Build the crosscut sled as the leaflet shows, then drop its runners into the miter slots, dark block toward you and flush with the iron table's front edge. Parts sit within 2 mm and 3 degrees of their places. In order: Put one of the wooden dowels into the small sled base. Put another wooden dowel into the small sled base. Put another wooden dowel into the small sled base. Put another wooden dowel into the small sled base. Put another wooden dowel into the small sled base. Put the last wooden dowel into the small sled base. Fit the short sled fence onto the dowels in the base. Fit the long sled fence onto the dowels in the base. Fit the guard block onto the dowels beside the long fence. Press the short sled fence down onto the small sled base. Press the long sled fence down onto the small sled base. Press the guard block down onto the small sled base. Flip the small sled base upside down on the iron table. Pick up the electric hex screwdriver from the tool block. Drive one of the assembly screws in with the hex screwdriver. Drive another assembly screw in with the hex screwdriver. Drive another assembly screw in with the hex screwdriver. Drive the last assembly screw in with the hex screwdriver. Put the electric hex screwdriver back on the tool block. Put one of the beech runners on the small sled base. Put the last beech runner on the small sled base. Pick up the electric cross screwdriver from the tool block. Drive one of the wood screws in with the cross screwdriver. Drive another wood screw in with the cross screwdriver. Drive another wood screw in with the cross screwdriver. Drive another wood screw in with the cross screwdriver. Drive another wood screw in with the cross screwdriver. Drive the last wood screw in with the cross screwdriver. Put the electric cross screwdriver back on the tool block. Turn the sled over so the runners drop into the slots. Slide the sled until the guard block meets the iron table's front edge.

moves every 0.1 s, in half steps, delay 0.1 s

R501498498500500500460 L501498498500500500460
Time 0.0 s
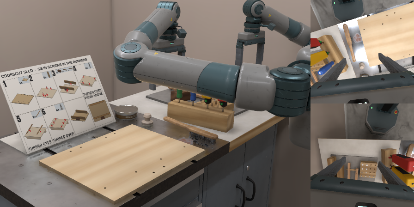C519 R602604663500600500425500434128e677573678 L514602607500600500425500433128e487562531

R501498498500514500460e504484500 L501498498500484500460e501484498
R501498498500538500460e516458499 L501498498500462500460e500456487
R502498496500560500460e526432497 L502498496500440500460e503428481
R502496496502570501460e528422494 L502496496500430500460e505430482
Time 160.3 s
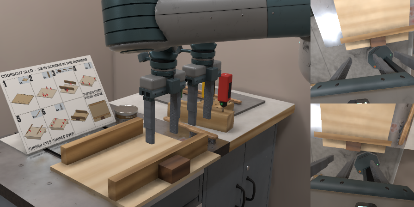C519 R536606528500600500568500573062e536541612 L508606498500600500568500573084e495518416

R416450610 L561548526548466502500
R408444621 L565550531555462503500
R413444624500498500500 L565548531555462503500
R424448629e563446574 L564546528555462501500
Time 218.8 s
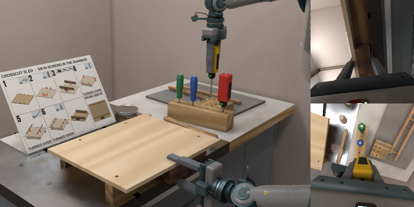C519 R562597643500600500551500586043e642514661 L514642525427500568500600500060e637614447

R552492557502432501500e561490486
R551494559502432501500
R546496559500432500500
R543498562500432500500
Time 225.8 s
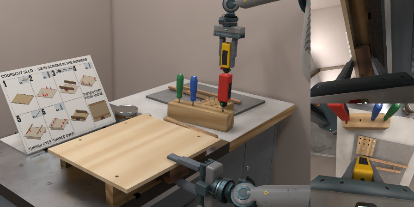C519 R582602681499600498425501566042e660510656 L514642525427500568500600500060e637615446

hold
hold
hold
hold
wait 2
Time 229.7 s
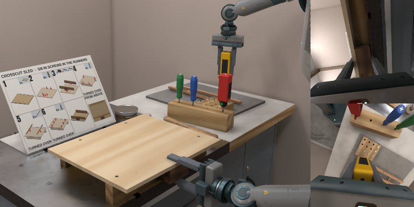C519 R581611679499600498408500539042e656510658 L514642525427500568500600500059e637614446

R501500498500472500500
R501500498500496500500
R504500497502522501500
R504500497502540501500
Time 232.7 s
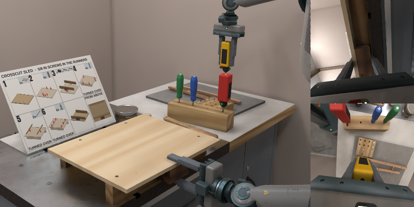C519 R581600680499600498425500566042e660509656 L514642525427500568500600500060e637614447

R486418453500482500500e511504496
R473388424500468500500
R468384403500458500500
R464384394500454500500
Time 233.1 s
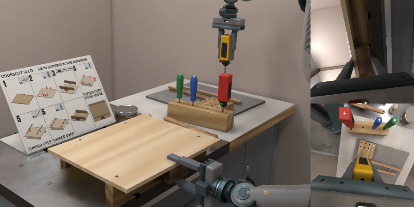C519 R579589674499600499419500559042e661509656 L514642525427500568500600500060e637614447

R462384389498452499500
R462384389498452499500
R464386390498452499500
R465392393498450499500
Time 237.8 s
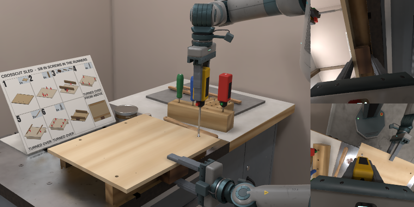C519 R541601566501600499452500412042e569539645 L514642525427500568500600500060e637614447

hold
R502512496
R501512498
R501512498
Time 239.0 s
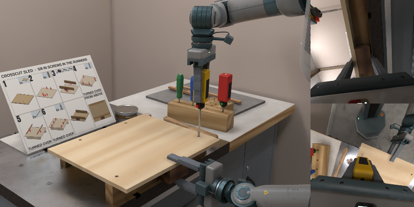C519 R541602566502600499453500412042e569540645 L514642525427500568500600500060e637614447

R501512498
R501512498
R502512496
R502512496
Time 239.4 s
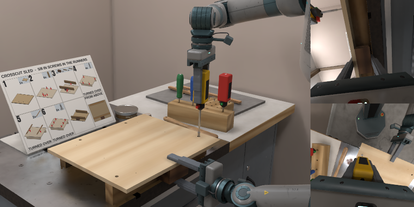C519 R541603566502600499453500412042e569540645 L514642525427500568500600500060e637614447

R502512496
R501512498
R501512498
R501512498
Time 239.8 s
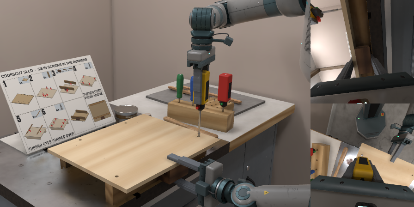C519 R541604566502600499453500412042e569540645 L514642525427500568500600500060e637614447

R501512498
R502512496
R502512496
R502512496
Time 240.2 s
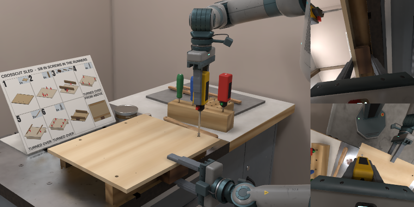C519 R541604566502600499453500412042e570541645 L514642525427500568500600500060e637614447

R501514498
hold
R501514498
hold
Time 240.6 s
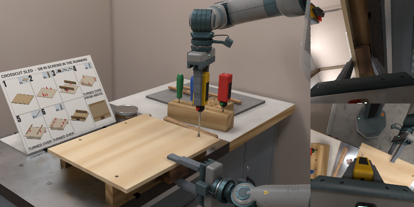C519 R541605566502600499453500412042e570541645 L514642525427500568500600500060e637614447

R501514498
hold
R501514498
R501514498
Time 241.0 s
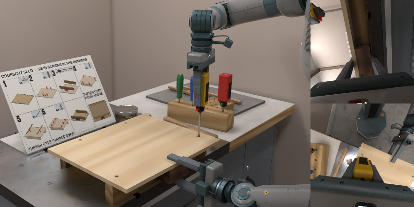C519 R541605566502600499454500411042e570541645 L514642525427500568500600500060e637614447

R501514498
R501514498
R501514498
R501516498
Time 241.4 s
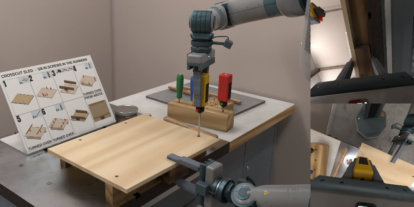C519 R541606566502600499454500411042e570542645 L514642525427500568500600500060e637614447

hold
R502516496
hold
R501516498
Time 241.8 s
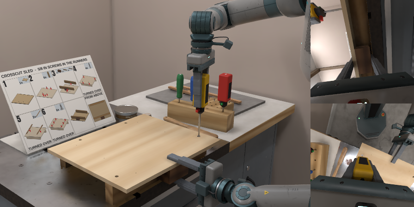C519 R541606566502600499454500411042e570542645 L514642525427500568500600500060e637614447

hold
hold
hold
hold
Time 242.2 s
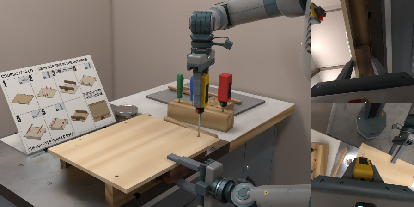C519 R541606566502600499454500411042e570542645 L514642525427500568500600500060e637614447

R501516498500534500500
R501516498500566500500
R501516498499604502500
R503516499499630502500e520526501
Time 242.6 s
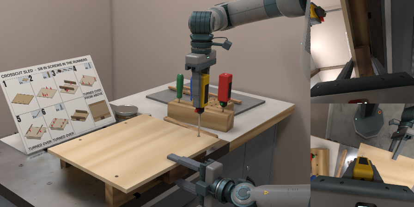C519 R541606566503600499439501421042e570542644 L514642525427500568500600500060e637614447

R503516499499646502500e520528501
R501516498500652500500e518530500
R501516498500654500500e517534497
R501516498500652500500e517536497
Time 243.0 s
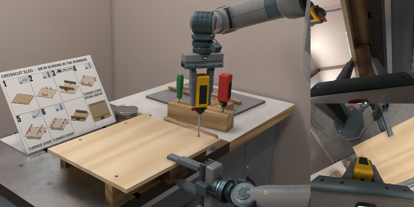C519 R541606566500600498401500487042e572546645 L514642525427500568500600500059e637615447

R503516499499650502500e518536496
R503516499499654502500e518538496
R501514498500654500500e514540494
R501514498500652500500e510538489
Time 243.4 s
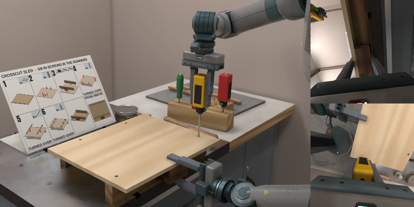C519 R541607566498600498425500566042e574550644 L514642525427500568500600500060e637615447

R501514498500650500500
R503514499500654500500
R503514499499654502500
R503514499499650502500e511536488
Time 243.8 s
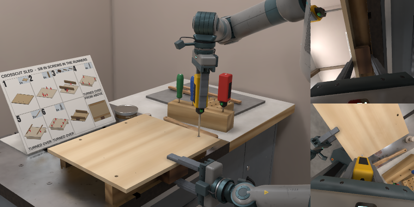C519 R541607566498600500498500600042e574555642 L514642525427500568500600500059e637614447

R503514499500644500500e500504500
R501514498498636499500e494480508
R501514498498614499500e490466511
R501514498500588500500e492476507
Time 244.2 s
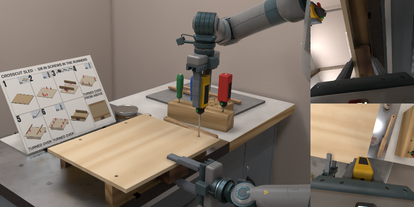C519 R541607566498600502568500573042e573556641 L514642525427500568500600500059e637614447

R503514499500558500500
hold
hold
hold
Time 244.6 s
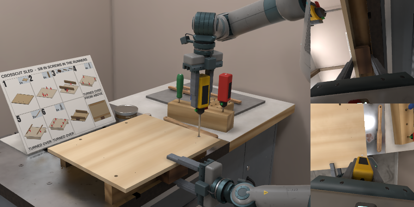C519 R541607565499600502584500555042e571552642 L514642525427500568500600500060e636615447

hold
hold
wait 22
R502512501500514500500
R502512501500502500500
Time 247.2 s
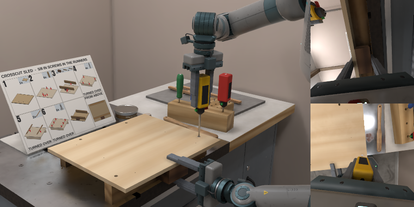C519 R541607566499600502584500554042e572552642 L514642525427500568500600500059e637615447

R503512499500492500500
R503504499500490500500
R503494499
R503484499
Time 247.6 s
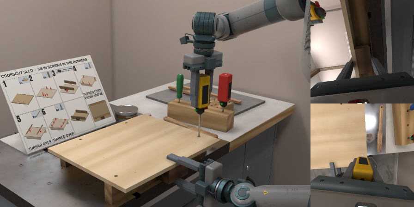C519 R541607566499600501582500558042e572552642 L514642525427500568500600500059e637615447

R503470504502498501500
R504450529502488501500
R504440563502474501500
R507442602500458500500
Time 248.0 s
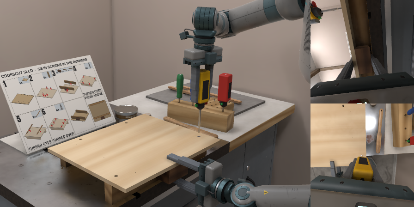C519 R541602568499600502579500561042e572550643 L514642525427500568500600500060e637614447

R510452628500448500500
R509458643500444500500
R509460646500442500500
R509460646502440501500
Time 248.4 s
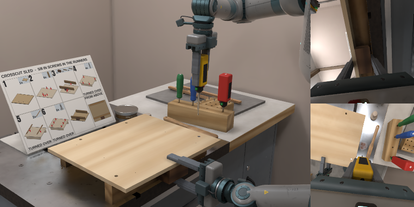C519 R542594591499600501557500582042e591537655 L514642525427500568500600500060e637614447

R512462645502440501500
R521466645502438501500
R534472642502438501500
R554480637502438501500
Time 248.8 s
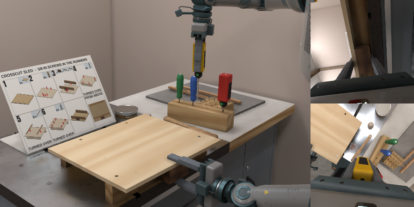C519 R544588617498600500524500597042e613526662 L514642525427500568500600500059e637614447

R570486632502438501500
R585490625502440501500
R591492622502440501500e625436482
R592494620502440501500
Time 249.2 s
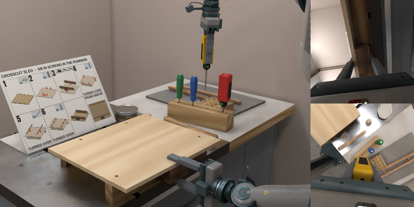C519 R556586640498600499488500599042e636514662 L514642525427500568500600500059e637614447

R591496617502440501500
R586498608501438498500
R581504597501438498500
R582526586501442498500
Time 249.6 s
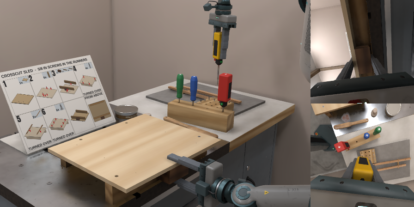C519 R571587660498600498453500588042e654504658 L514642525427500568500600500060e637615446

R586550579502450501500
R579570562502460501500e534490486
R562574542502468501500
R535564520502480501500
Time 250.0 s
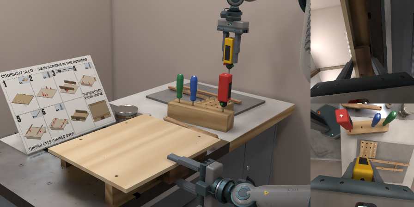C519 R585596674498600498430500571042e663500654 L514642525427500568500600500060e637614447

R517552506
R504530497
hold
hold
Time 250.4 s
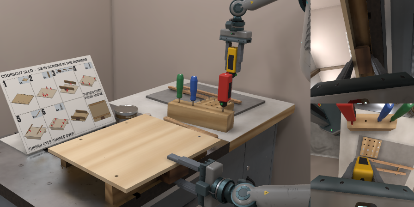C519 R588605676498600498425500566042e662501655 L514642525427500568500600500060e637614447

R501494498
hold
hold
hold
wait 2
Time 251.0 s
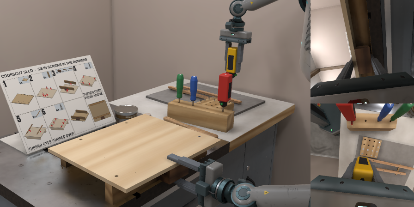C519 R587605676498600498425500566042e662501655 L514642525427500568500600500059e637614447

hold
hold
hold
hold
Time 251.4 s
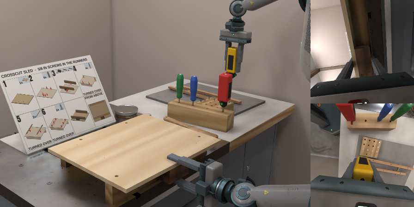C519 R587605676498600498425500566042e662501655 L514642525427500568500600500060e637614447

R497506492500498500500
R495518488
R495524488
R497522492
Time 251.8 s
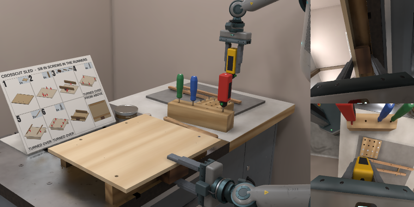C519 R587607675498600498425500566042e661501655 L514642525427500568500600500059e637614447

R501520494
R502518496
hold
R504514497
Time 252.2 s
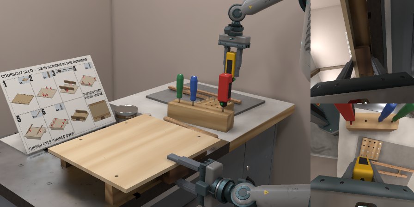C519 R586610674498600498425499566042e660502656 L514642525427500568500600500060e637614447

hold
hold
hold
hold
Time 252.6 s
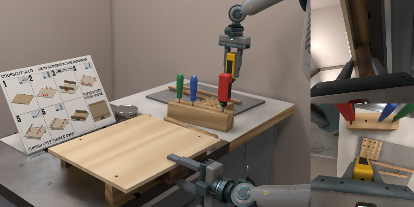C519 R586611674498600498425499566042e660502656 L514642525427500568500600500060e637614447

R501484498
R501460498
R501434498
R502424496
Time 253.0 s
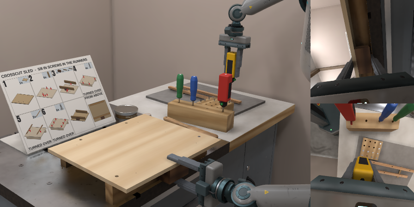C519 R586609674498600498425500566042e660502656 L514642525427501568501600500059e637614447

R501444494
hold
hold
hold
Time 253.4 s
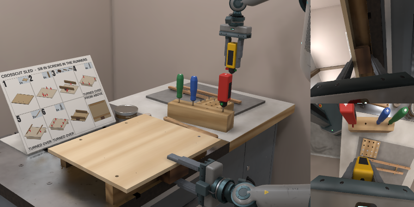C519 R587600674498600498425500566042e663499654 L514643525427500568500600500059e637614447

hold
hold
R502494496
hold
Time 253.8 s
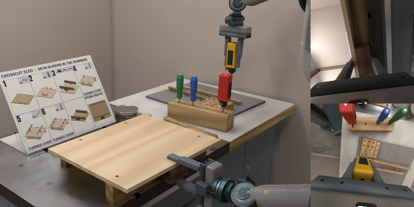C519 R586600674498600498425500566042e663499654 L514642525427500568500600500060e637614447

R500492496
R488460476e505506498
R471418452
R454386423
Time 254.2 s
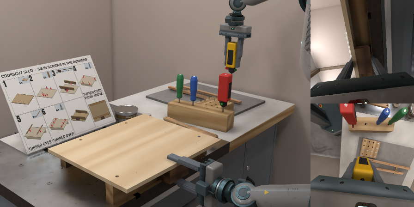C519 R586598674498600498425500566042e664499654 L514642525427500568500600500059e637614447

R444378407
R439382398
R436384396
R438386397
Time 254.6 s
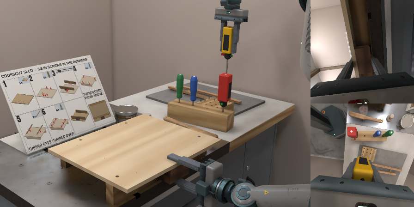C519 R577579660498600499425499566042e662500655 L514642525427500568500600500059e637614447

R437386394498500499500
R433402388498496499500
R428424381498488499500
R423462376498474499500
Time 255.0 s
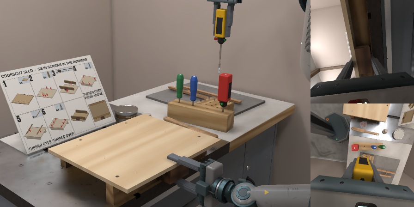C519 R566560642498600499425499566042e649506659 L514642525427500568500600500059e637614447

R423496374498462499500
R420518370500454500500
R420528366500450500500e331560493
R418528360500450500500e325542479
